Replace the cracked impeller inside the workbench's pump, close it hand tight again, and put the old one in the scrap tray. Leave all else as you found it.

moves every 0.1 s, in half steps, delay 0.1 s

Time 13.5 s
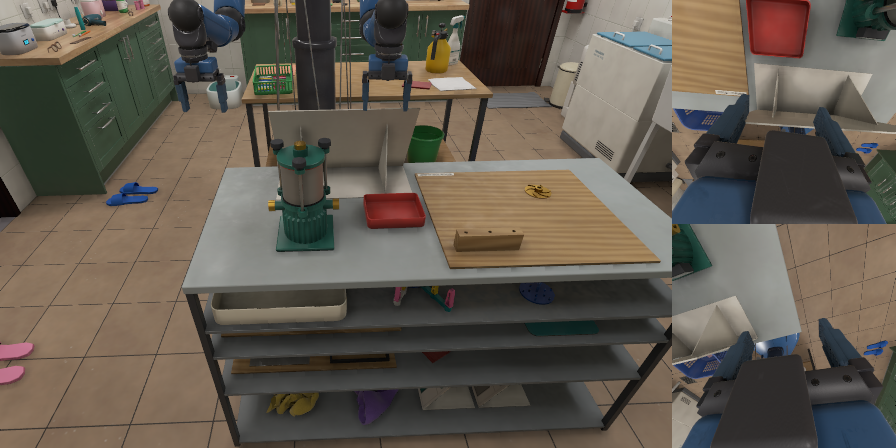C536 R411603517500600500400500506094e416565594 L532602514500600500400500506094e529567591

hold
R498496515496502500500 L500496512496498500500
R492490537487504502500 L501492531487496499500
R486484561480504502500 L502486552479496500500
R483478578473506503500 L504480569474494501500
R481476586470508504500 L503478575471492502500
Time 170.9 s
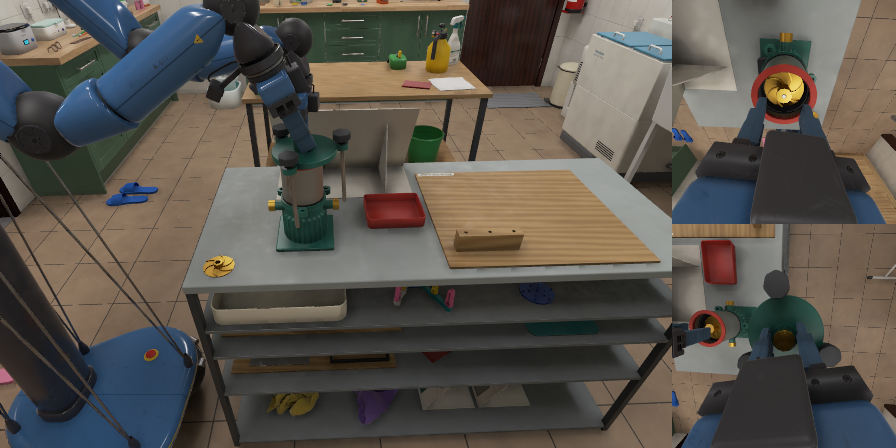C536 R487578412538592510525501403035e395560389 L479608469500600500490500400049e399557477

L496534500
L497526501
L497522501
L497518501
hold
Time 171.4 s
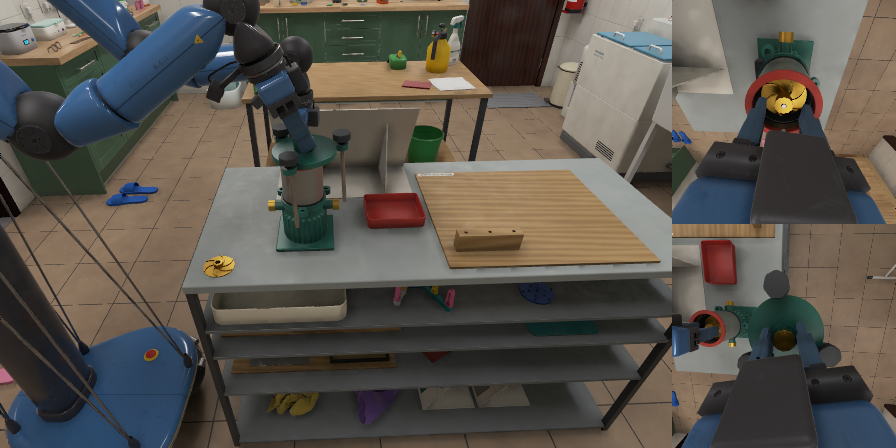C536 R487578412538592510525501403035e395560389 L478616469499600500490500400049e399558477

L500500500
hold
hold
L497498501500500500516
hold
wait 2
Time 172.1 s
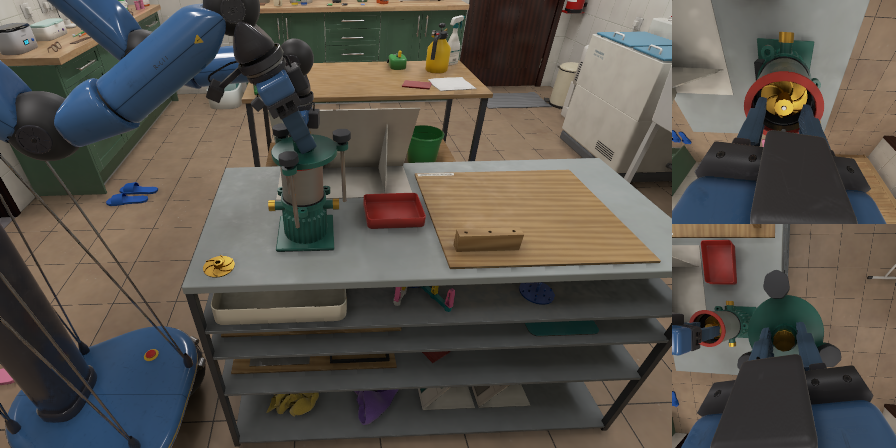C536 R487578412538592510525501403035e395560389 L479617469499600500490500400049e399557477

hold
hold
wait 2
L498476499
L498456499
L497460501
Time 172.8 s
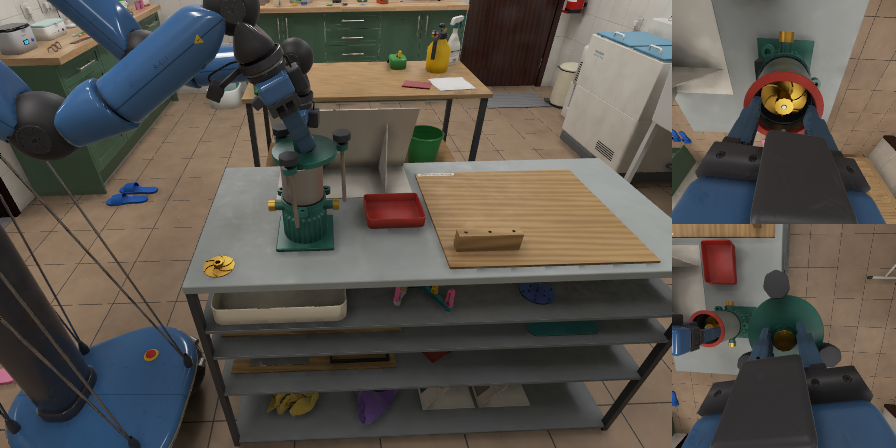C536 R487578412538592510525501403035e395560389 L478615469499600500490500400063e399557477

L492474502
L485484505501498498500
L476490509501496498500
L455492518499492497500
L433494528499488497500
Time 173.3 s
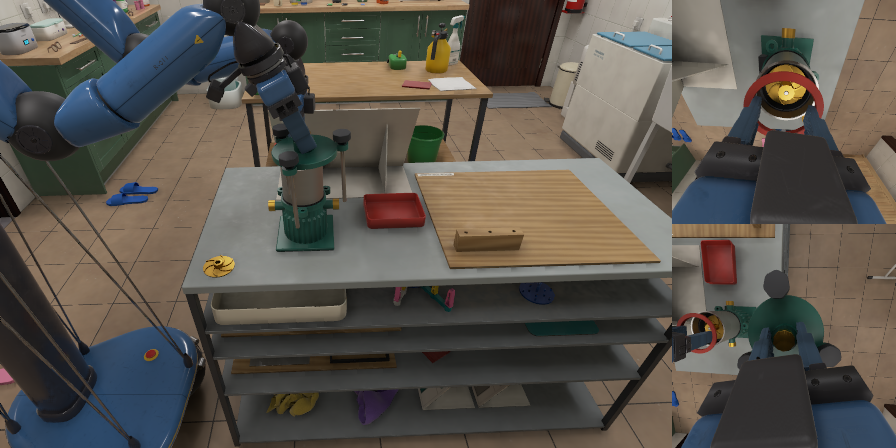C536 R487578412538592510525501403035e395560389 L476608470500600500492500400063e396560477

L417500540499486497500
L410510548499484497500
L415530552499482497500
L427548555501482498500
L439562557500484500500
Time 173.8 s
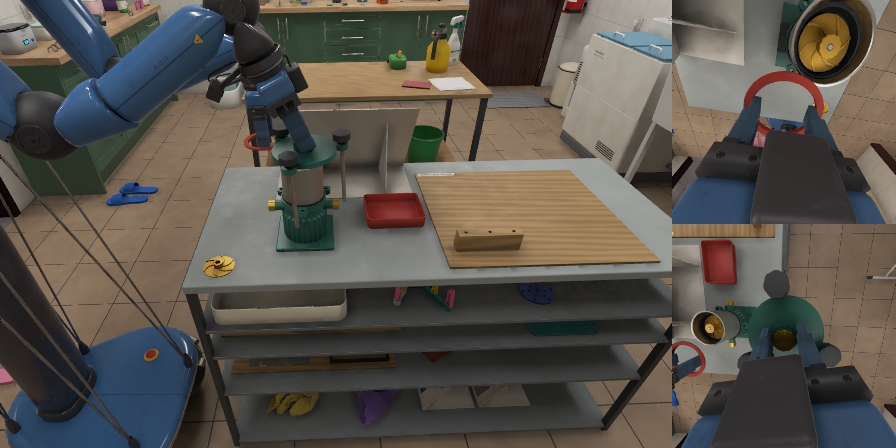C536 R487578412538592510525501403035e395560389 L457609480504600500504499400063e375573482

L448572558499486502500
L455576557501486503500
L459578555501486503500
L462580554501486503500
L462582554501486503500
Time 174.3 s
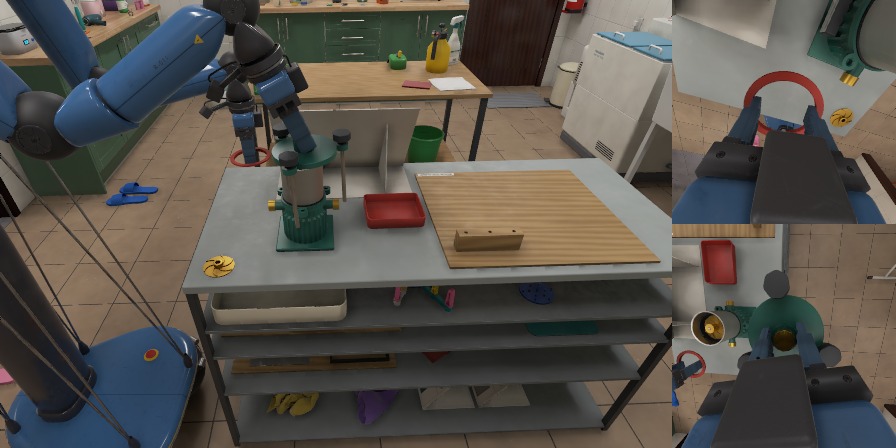C536 R487578412538592510525501403035e395560389 L441631497503600500520499402063e360578486

L464580555500486500500
L462580554500488500500
L465580554501488503500
L467574550502488501500
L475556539500490500500
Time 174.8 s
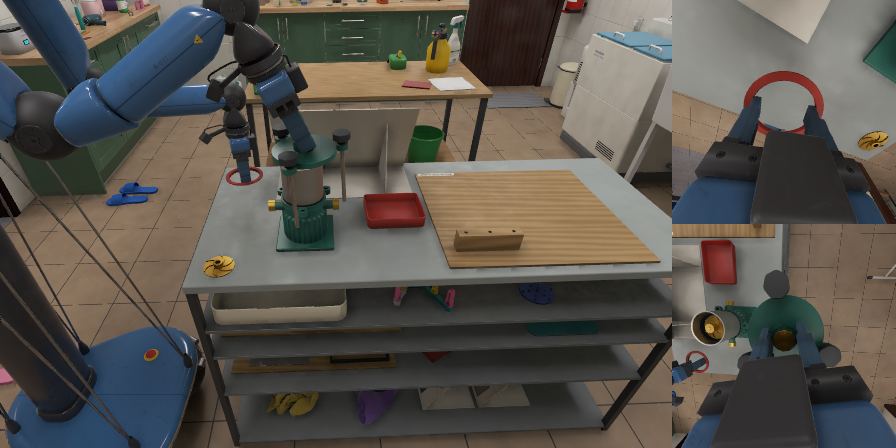C536 R487578412538592510525501403035e395560389 L431654512500600499532499405063e356579488

L482538527500494500500
L490518513
L494504503
hold
hold
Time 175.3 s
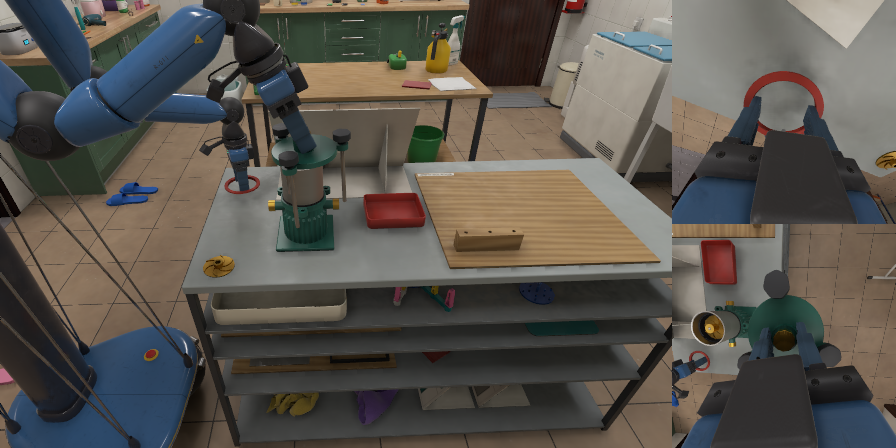C536 R487578412538592510525500403035e395560389 L427663519500600499537499407063e357579490

hold
L500522500
L500544500
L498540499
L500526500
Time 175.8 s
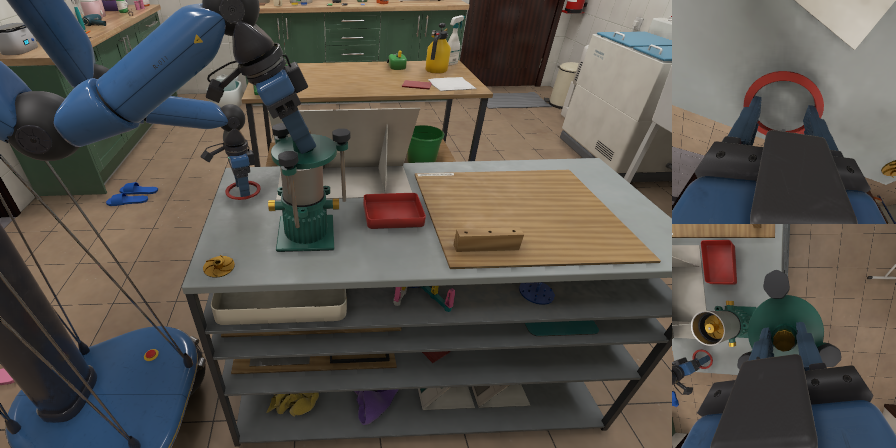C536 R487578412538592510525501403035e395560389 L427670519500600500537500407063e359578491

L498514499
hold
hold
L497500501500498500490
L499500502500498500490
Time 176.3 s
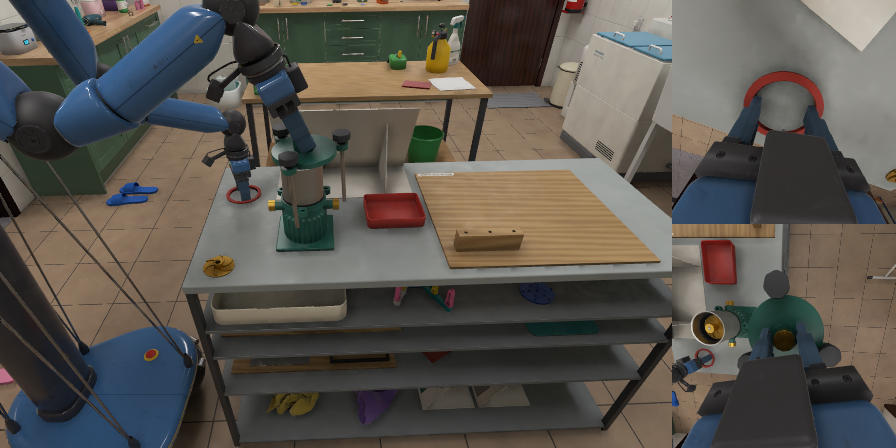C536 R487578412538592510525501403035e395560389 L427672519500600500537500407063e361578492

L500500500500500500490
hold
L500500500500500500495
hold
hold
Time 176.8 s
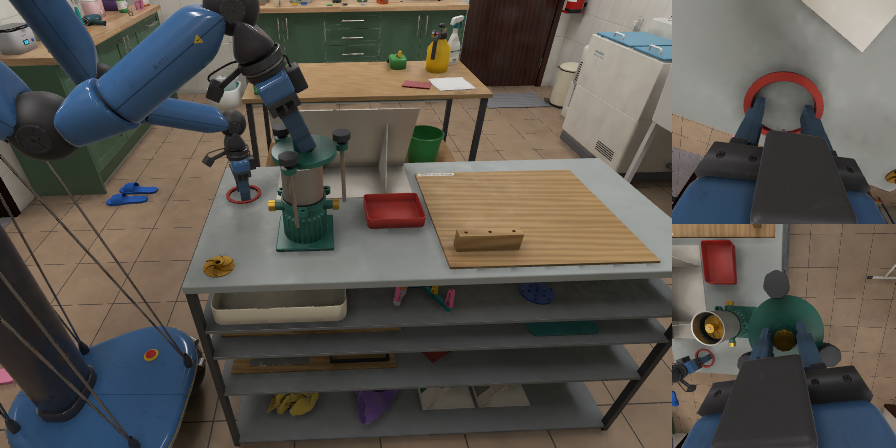C536 R487578412538592510525501403035e395560389 L427672519500600500538500407053e361578492

hold
hold
hold
L502470497499500497509
L509438489500502496500
L522424473502504492500
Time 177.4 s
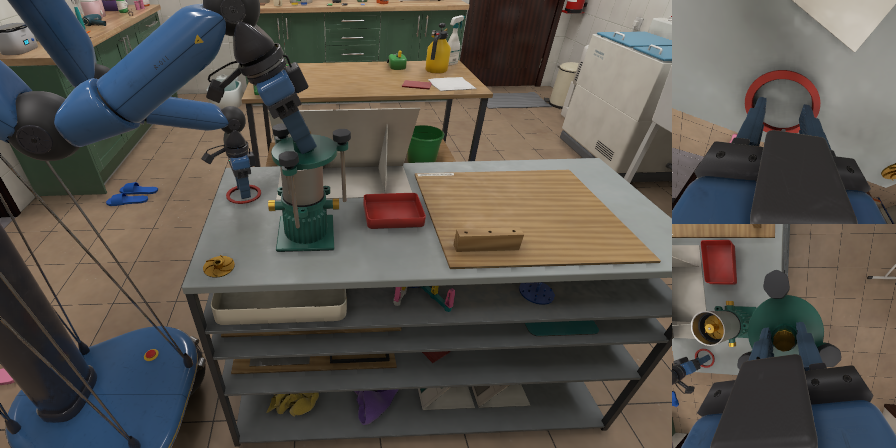C536 R487579412538592510525501403035e395560389 L428668518501600500537500407050e359578491

L535420460503506488500
L541418452502508485500
L545418450503508483500
L549418450503508483500
L552420449503510483500
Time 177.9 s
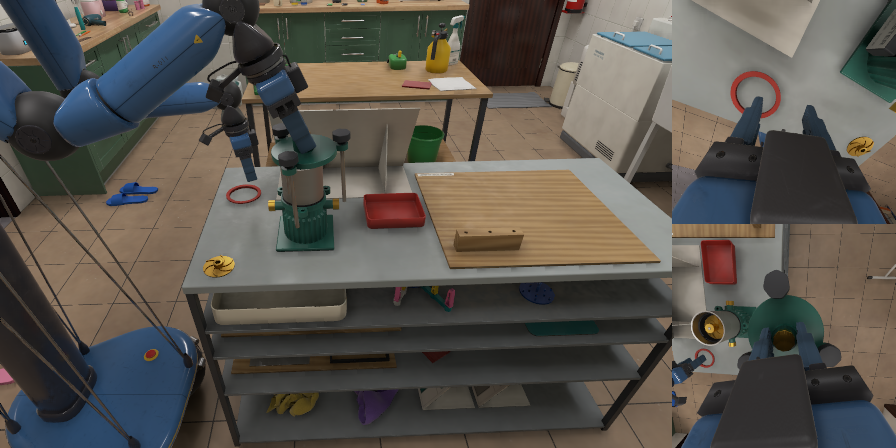C536 R487578412538592510525501403035e395560389 L438646507514599503531498405059e353580486

L552420449503512488500
L552422449501514494500
L556424451501516498500
L560426451502518501500
L561428450502518501500
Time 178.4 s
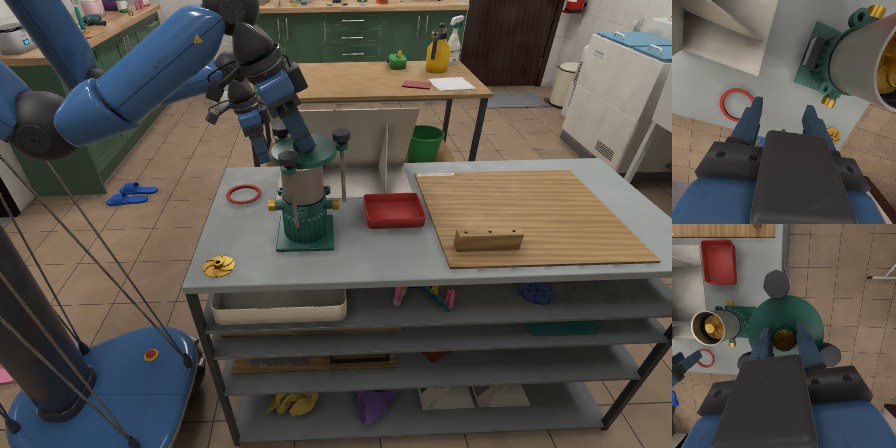C536 R487578412538592510525500403035e395560389 L454624493522598502519498402059e360578485

L559430449501518503500
L556432447499518509500
L554432446499518518500
L552434445501520522500
L550436446501520522500
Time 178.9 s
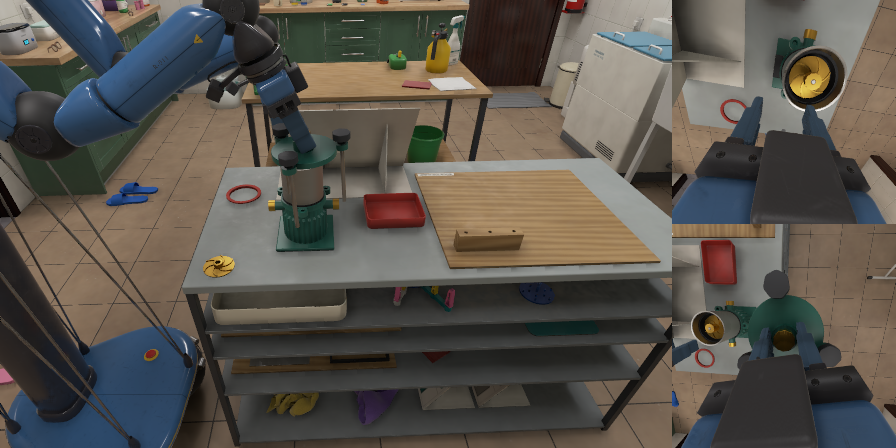C536 R487578412538592510525500403035e395560389 L469607480514599500503500400059e383569481

L539448456501514519500
L528460468500510512500
L512478484500506504500
L500492496
L497498501500500500500
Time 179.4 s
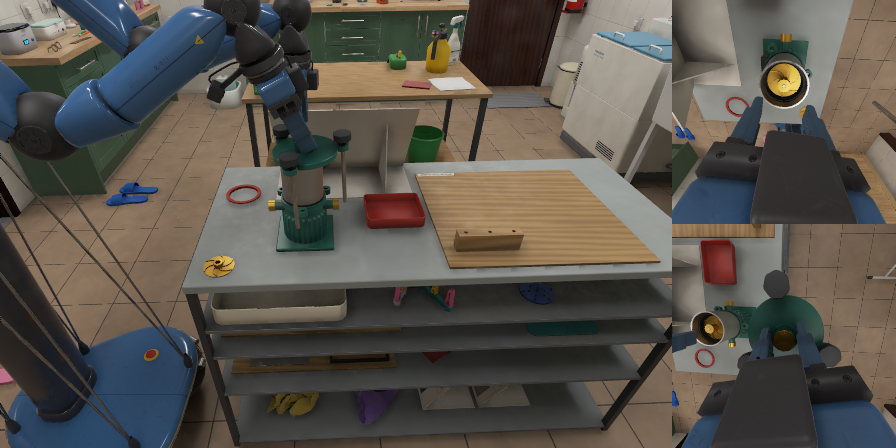C536 R487579411538592510525501403035e395560389 L479595469500600500490500400059e401556476

hold
hold
hold
hold
hold
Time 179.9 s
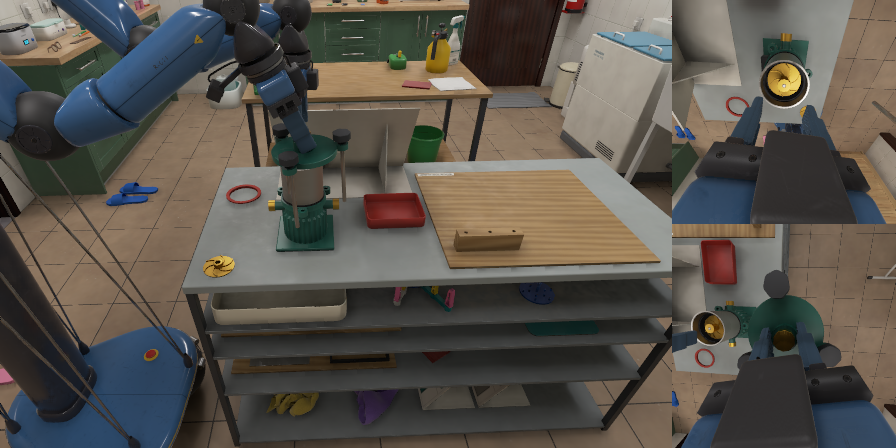C536 R487578412538592510525501403035e395560389 L479595469500600500490500400059e401555476

L496500502
hold
hold
hold
L500526500
L497556501
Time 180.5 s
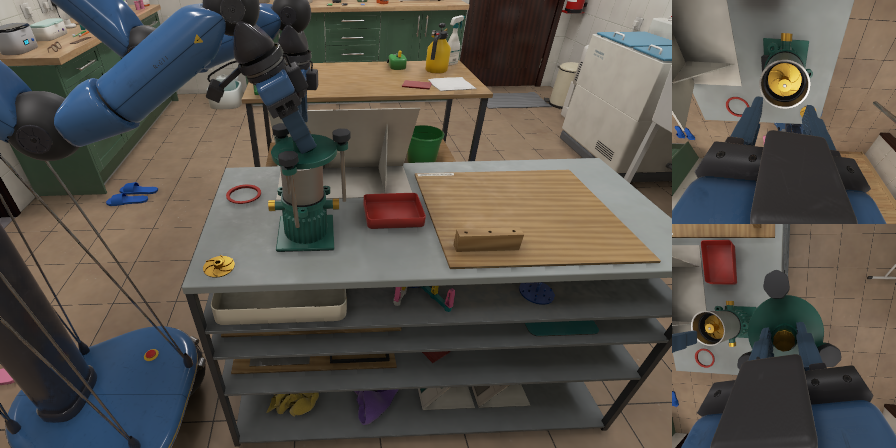C536 R487578412538592510525501403035e395560389 L479595469500600500490500400059e401556476

L497568501
L497566501
L497562501
L497556501
L498542499
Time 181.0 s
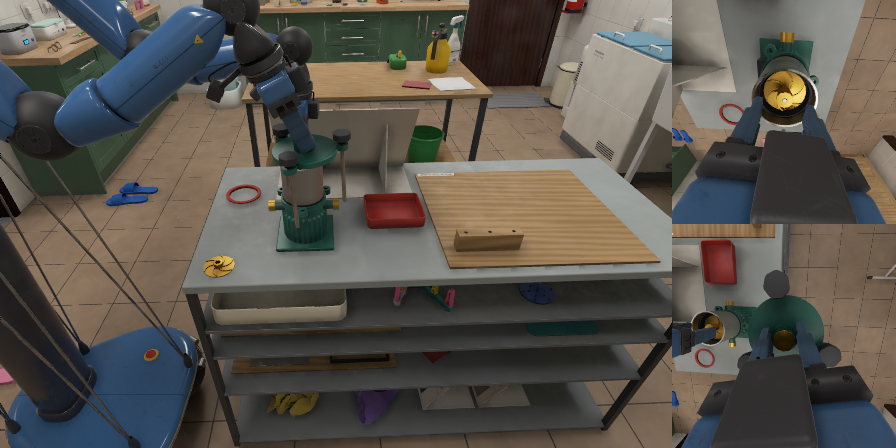C536 R487578412538592510525501403035e395560389 L479613470500600500490500400059e399557477

L498528499
L498514499
hold
hold
hold
L497498501500500500516
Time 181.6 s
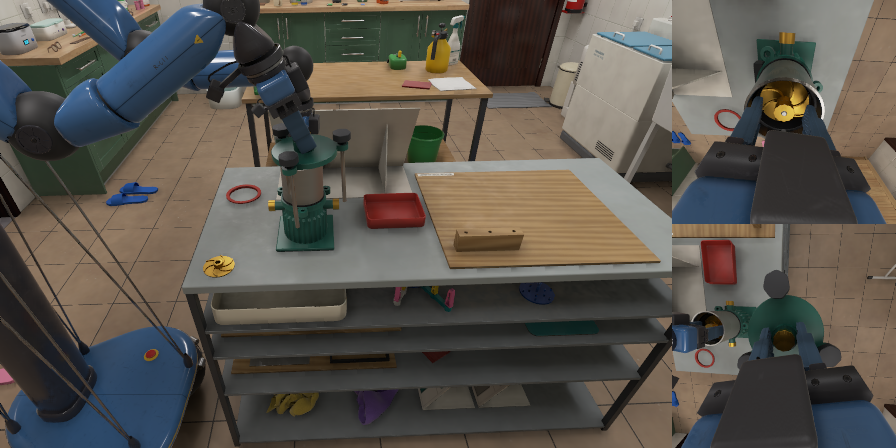C536 R487578412538592510525501403035e395560389 L478620469500600500490500400059e399558477

hold
hold
hold
hold
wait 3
L500470500
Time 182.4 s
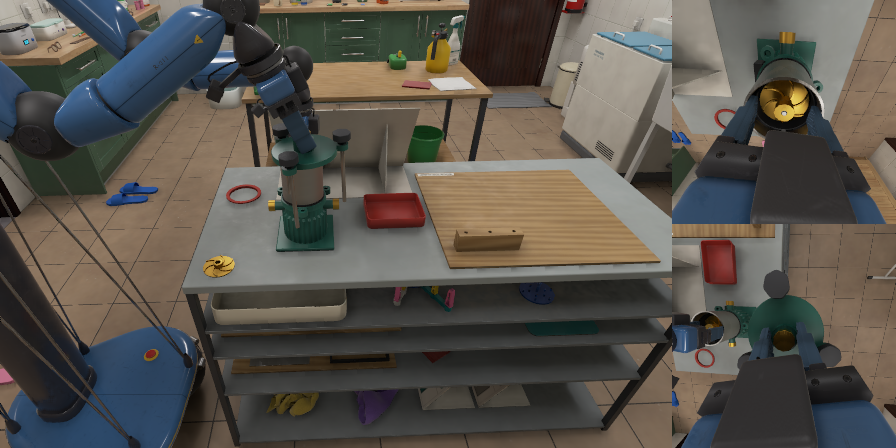C536 R487578412538592510525501403035e395560389 L478620469500600501490501400072e399558477

L500442500
L500428500
L497428501
L497430501
L498436499
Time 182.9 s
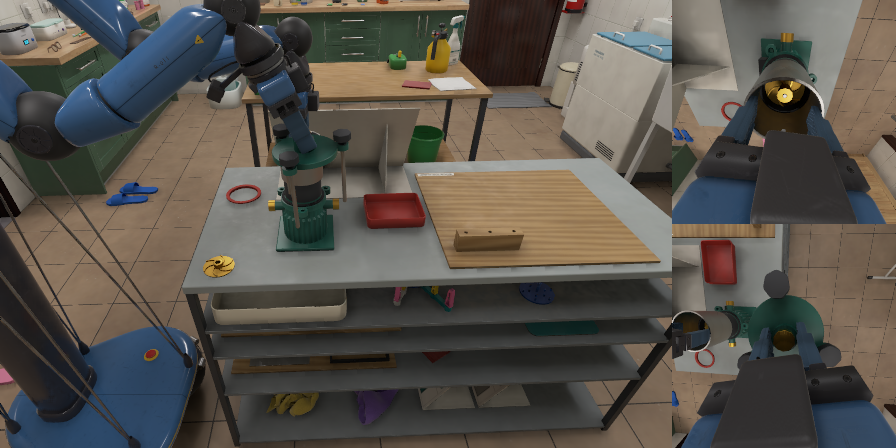C536 R487578412538592510525501403035e395560389 L479605470500600500490500400072e399557477

L497452501
L496468502
L493482505499498497500
L486490508498498492500
L477496517499498486500
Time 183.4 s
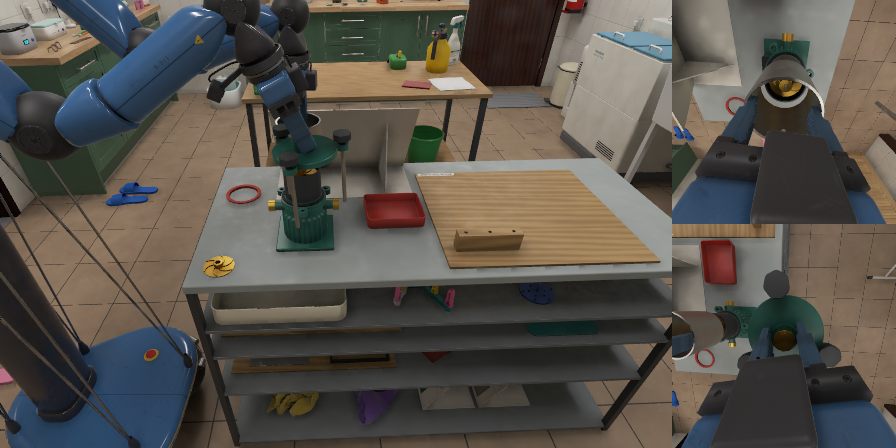C536 R487579412538592510525501403035e395560389 L478596470502600500491500400072e400556477

L467496525499496481500
L455496539498494476500
L444492549499492474500
L438486552499490486500
L438486552501488498500
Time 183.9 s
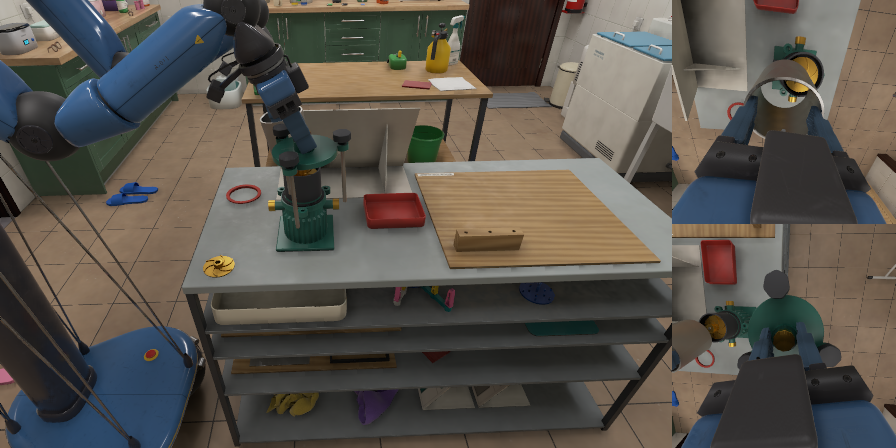C536 R487578412538592510525501403035e395560389 L467595480521598499497500400072e383569481

L449506545501488503500
L460530533500490504500
L468546523500494507500
L474552517501496510500
L478556515498496511500
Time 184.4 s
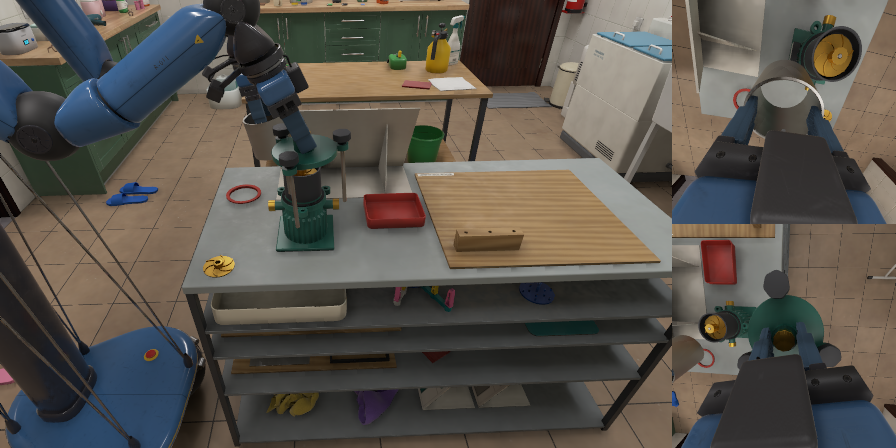C536 R487578412538592510525501403035e395560389 L455602490517598501505500400072e371575484

L480558511499496509500
L481560510499498509500
L482560508498498508500
L484566507499496506500
L484576507500496507500
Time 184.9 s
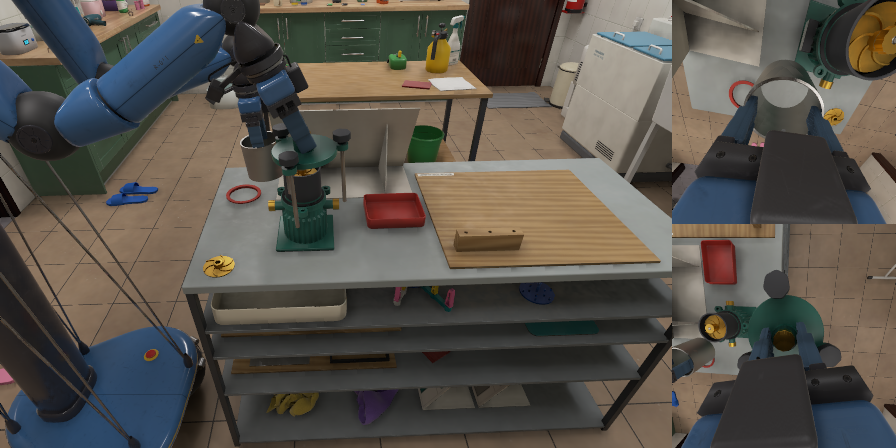C536 R487578412538592510525501403035e395560389 L450620493509600500508499400072e367576485

L482586508499498509500
L479588509499498509500
L483572506500498507500
L488548505499498506500
L494520503
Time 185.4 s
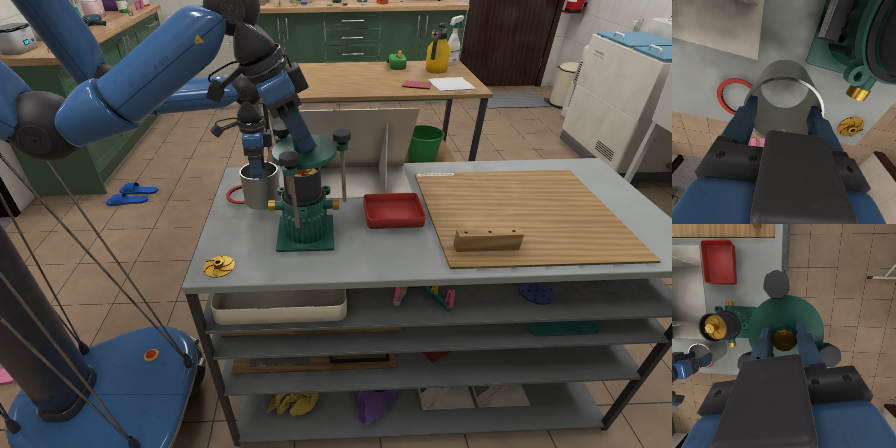C536 R487578412538592510525501403035e395560389 L446642495501600500511500401072e366577485

hold
hold
hold
hold
L498520499
L497542498
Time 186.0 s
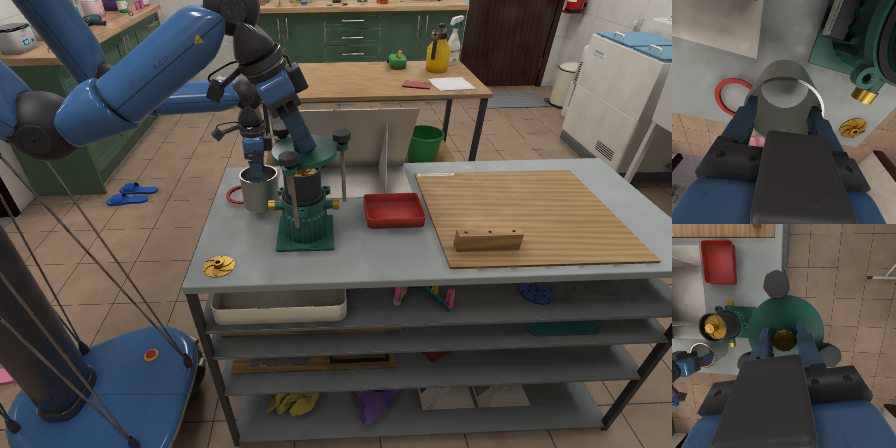C536 R487578412538592510525501403035e395560389 L446644495500600500511500401072e367576486

L496538500
L497524501
L500510500
hold
L498500499
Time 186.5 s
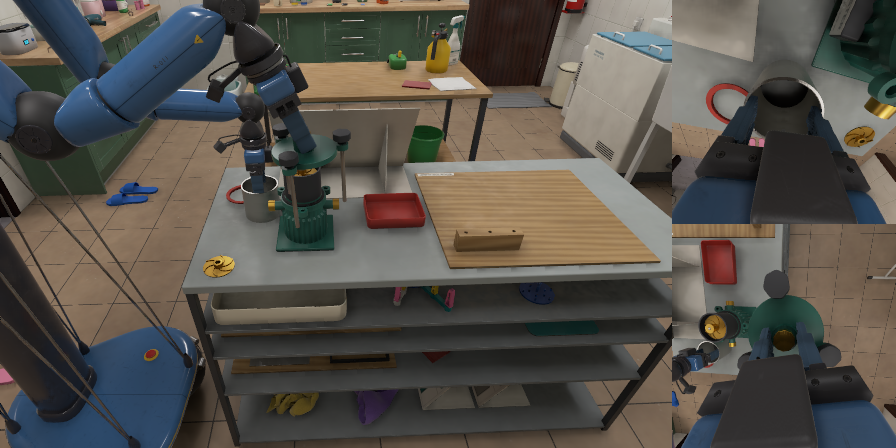C536 R487578412538592510525501403035e395560389 L446652495500600500511500401072e368576486

hold
L498500499500500500490
L497500501500500500490
L497500501498500499490
L498498499498500499495
hold
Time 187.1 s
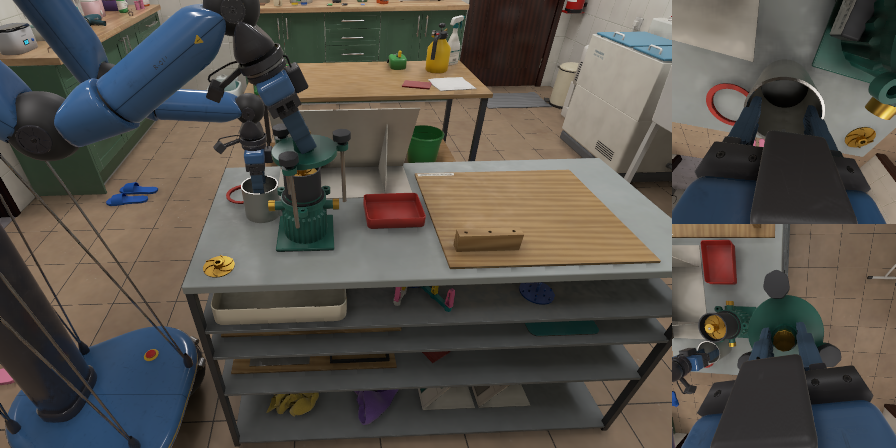C536 R487578412538592510525501403035e395560389 L446653495500600500511500401062e368576486

hold
hold
hold
hold
L500472500
L503442499500500500479
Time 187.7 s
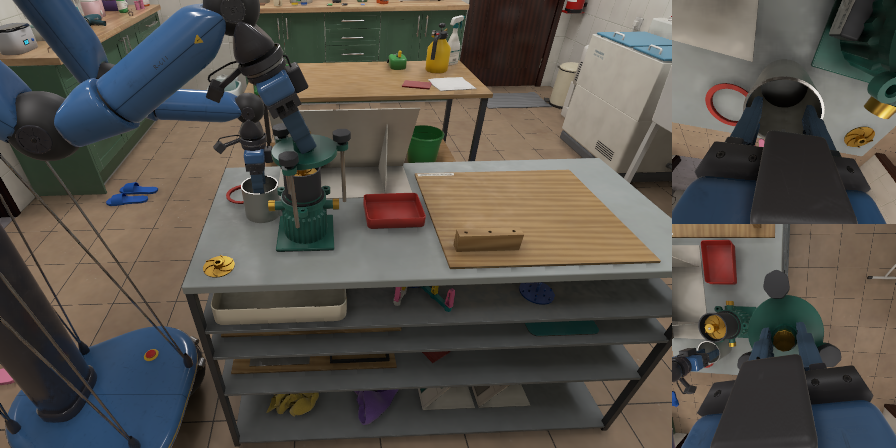C536 R487578412538592510525501403035e395560389 L446653495500600500511500401059e368576486

L514426492500502500500
L526422483499504502500
L537420475501504503500
L544420472501504503500
L547422470499506502500
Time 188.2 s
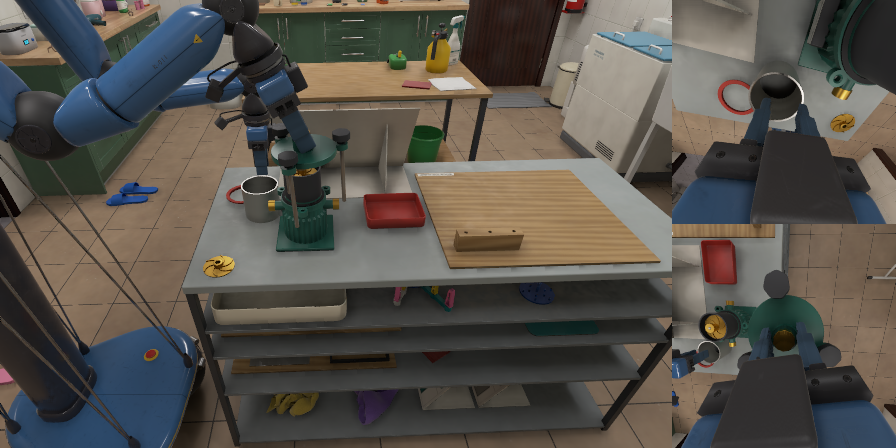C536 R487578412538592510525500403035e395560389 L451633492499600500509500400038e372575485

L549426466499508502500
L553436459500510500500
L557448452499512497500
L562460444499514497500
L562472441501516498500
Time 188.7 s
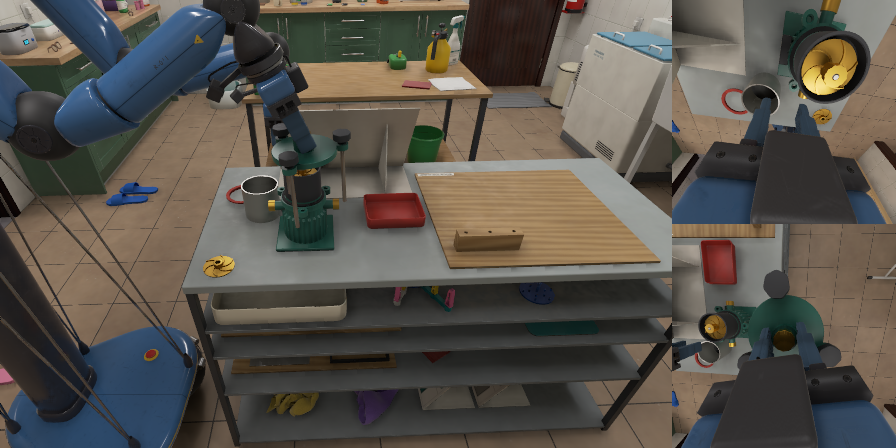C536 R487578412538592510525500403035e395560389 L466615481499600500501500400038e387567482

L552484449501514498500
L535490463498508499500
L518494480498504499500
hold
hold
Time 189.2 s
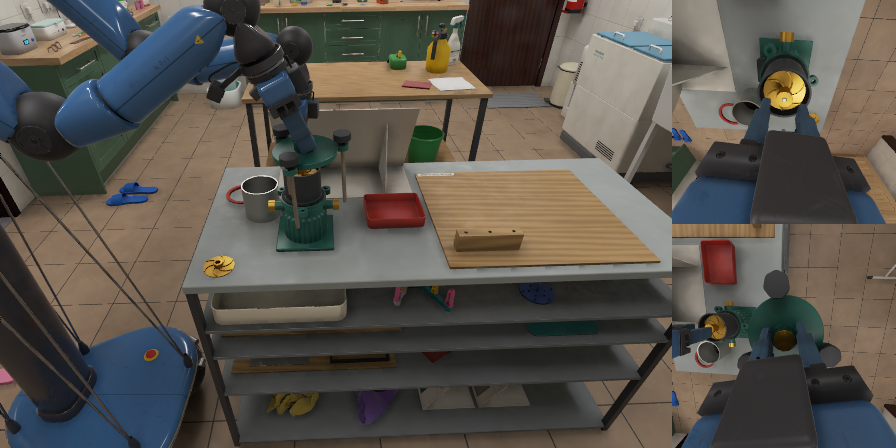C536 R487579411538592510525501403035e395560389 L479611469500600500491500400038e399557477

hold
hold
hold
L498518499
L498534499
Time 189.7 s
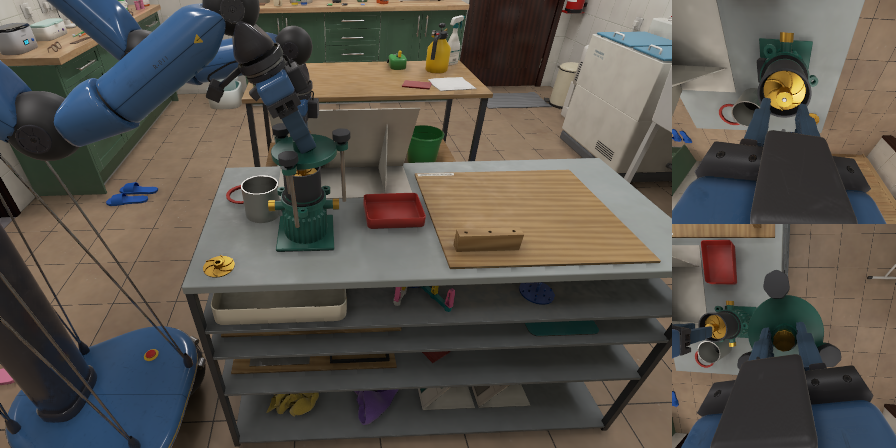C536 R487578412538592510525501403035e395560389 L478611469500600500490500400038e399557477

L497534501
L499524502
L497520501
L498516499
L498510499
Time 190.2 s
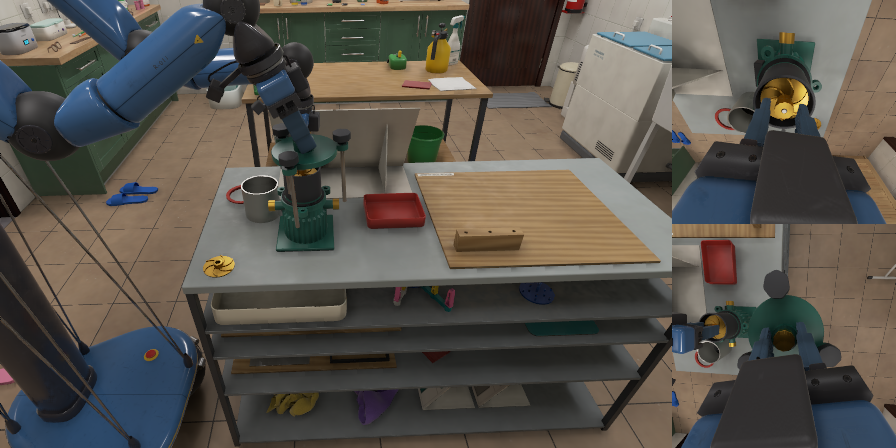C536 R487578412538592510525501403035e395560389 L479619469500600500491500400038e399558477

hold
hold
hold
L497498501500500500462
hold
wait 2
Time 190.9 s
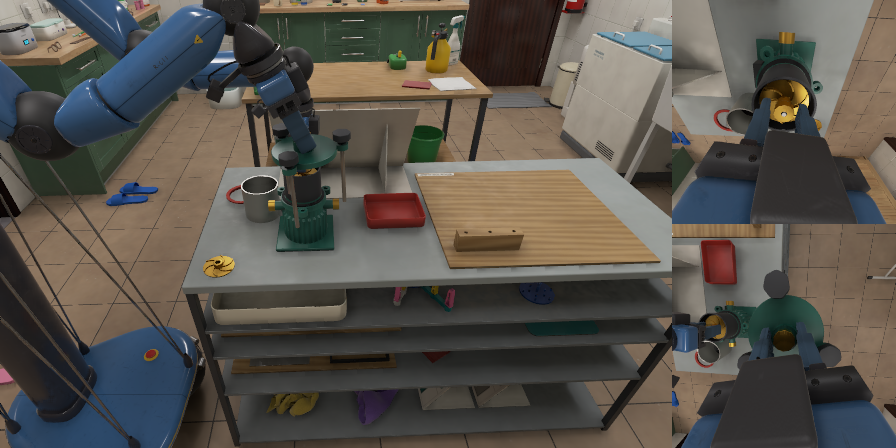C536 R487578412538592510525501403035e395560389 L479621469500600500490500400035e399557477

hold
hold
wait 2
L499498502500454500500
L499498502500406500500
L499498502500390500500
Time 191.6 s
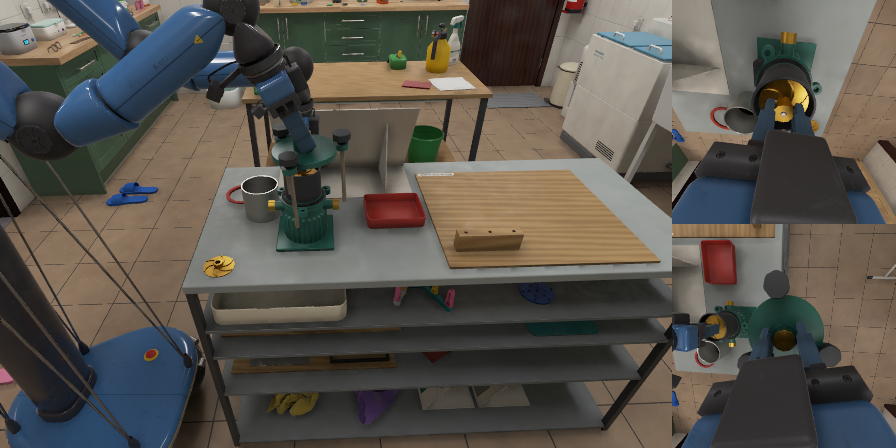C536 R487578412538592510525501403035e395560389 L479621469500600500504500400027e399557477

L499498502502392501500
L499498502502392501500
L499498502502390501500
L499498502502390501500
L499498502502392501500
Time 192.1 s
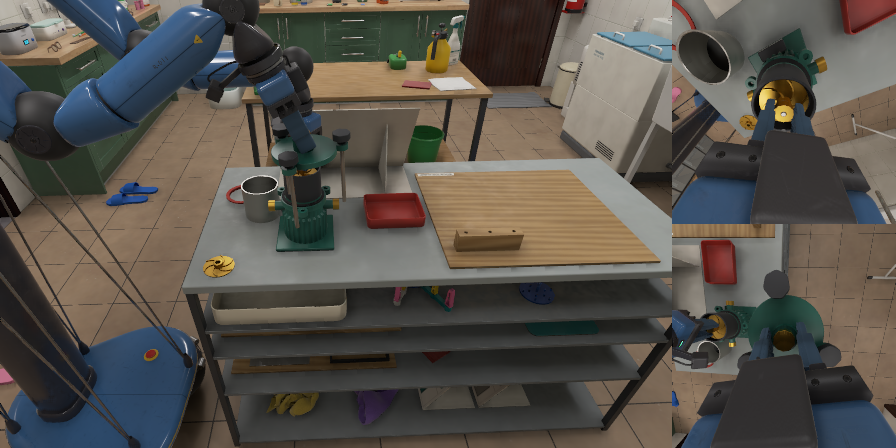C536 R487578412538592510525501403035e395560389 L479620469500600500589500454027e399557477

L499498502502390501500
L499498502502390501500
L499498502500390500500
L499498502500392500500
L499498502500396500500
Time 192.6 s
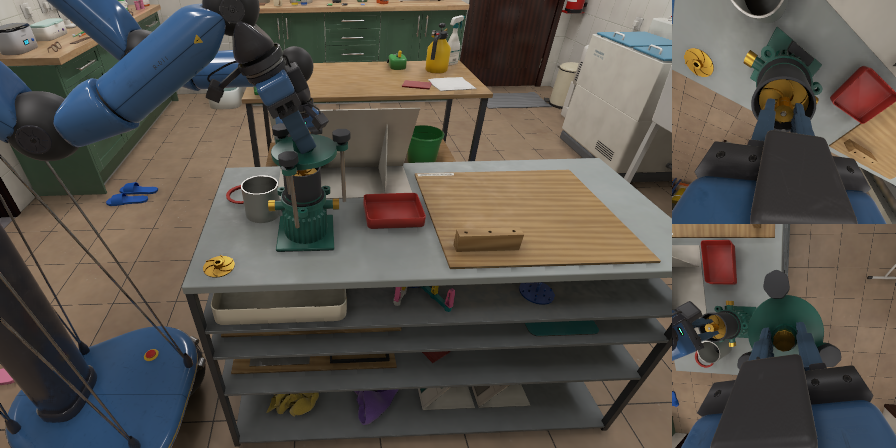C536 R487578412538592510525501403035e395560389 L478620469500600500585500553027e399558477

L499498502500408500500
L499498502500446500500
L499498502500482500500
hold
hold
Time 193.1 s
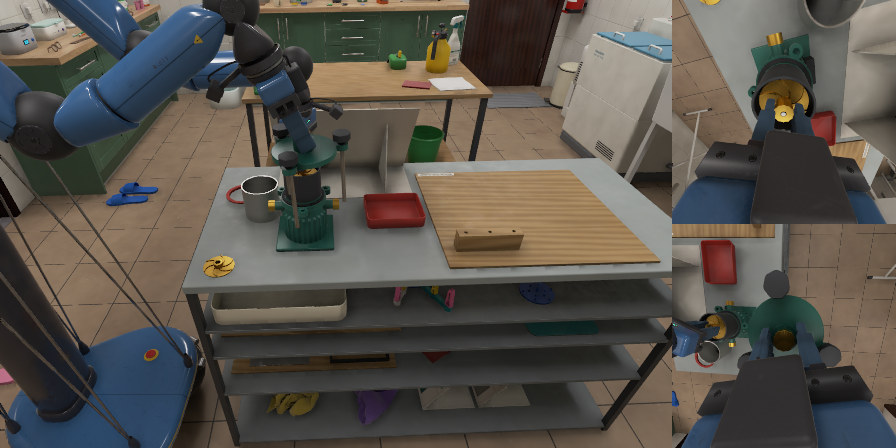C536 R487578412538592510525501403035e395560389 L478620469500600500535500594027e399558477

L499498502500500500515
L499498502500500500511
hold
hold
L498498499500508500500
L497498498500548500500
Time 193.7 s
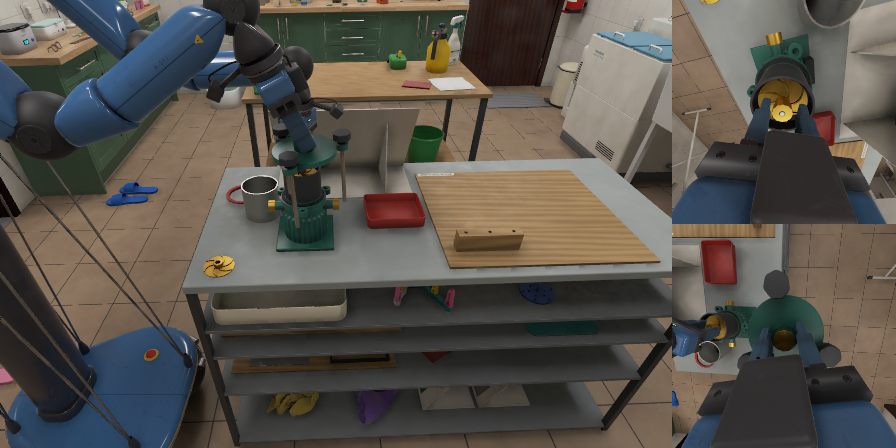C536 R487578412538592510525501403035e395560389 L479620470500600500535500593038e399558477

L497498498500588500500
L498498499500606500500
L499498502500610500500
L497500501500610500500
L497500501500608500500
